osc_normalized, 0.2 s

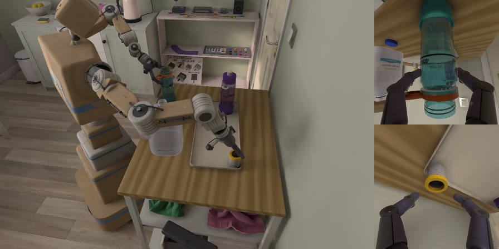R 357 -732 102, 50 -12 -86, 22 98 -1, 71, tips 0 -44 146, 0 43 147. L 389 -147 145, 30 -78 -54, 94 35 1, 65, tips 0 45 146, 0 -37 146. Base. Camera -199 -1179 847, 43 62 -66, 81 -59 -3

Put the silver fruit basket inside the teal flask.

[0.000, -0.003, -0.005, 0.004, 0.013, -0.035, -0.13, 0.000, 0.000, 0.000, 0.000, 0.000, 0.000, 0.000, 0.000, 0.000, 0.000, 0.000, 0.000, 0.20, 0.000, 0.000, 0.000, 0.000, 0.000, 0.000, 0.000, 0.000, 0.000]
